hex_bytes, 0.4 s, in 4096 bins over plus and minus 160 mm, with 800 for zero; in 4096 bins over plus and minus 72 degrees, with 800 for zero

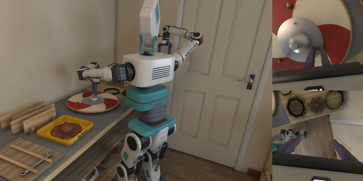R 271 325 1762, 0 100 0, 74 0 67, 128. L -326 638 1564, 0 100 0, -52 0 85, 20. Base. Camera 684, 2 35 94, 100 -5 0

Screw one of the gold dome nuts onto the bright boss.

8008008008008008000008048007FF7FD7FF710FFF800800800
